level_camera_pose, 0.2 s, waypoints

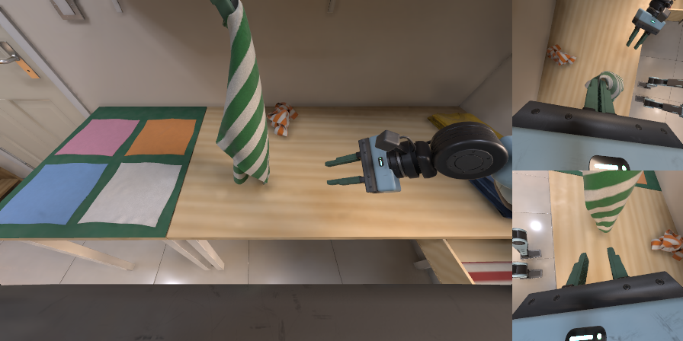R 187 332 256, -65 69 32, -1 -43 90, 36. L -43 49 347, 49 84 21, -1 25 -97, 3. Base. Head 0 52. Camera 1305, 0 78 62, 100 0 0
R547583314435569532499457590036 L489512337549584521499525403003 B500500500 E500500

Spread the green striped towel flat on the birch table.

L489512337549584521499525403000
